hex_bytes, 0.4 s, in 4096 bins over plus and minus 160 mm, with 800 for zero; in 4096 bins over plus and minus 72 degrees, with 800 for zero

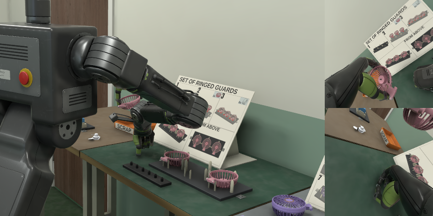R -71 558 1624, 1 100 0, 1 0 100, 0, tips 18 35 106, 19 55 108, 7 44 66, -9 40 59, -21 40 53. L -117 363 1727, 19 97 17, -79 25 -56, 81, tips 15 2 125, 23 -94 126, 6 -96 126, -10 -43 56, -22 -42 51. Base. Camera 555, 1 22 98, 100 -3 0

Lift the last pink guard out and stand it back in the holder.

7F27FC69280A81C816FFF80080080080080080080080D7E47FB80C7F27FA8107F08008008008008008004EF800800800800800800800800800800800800800800800800800800
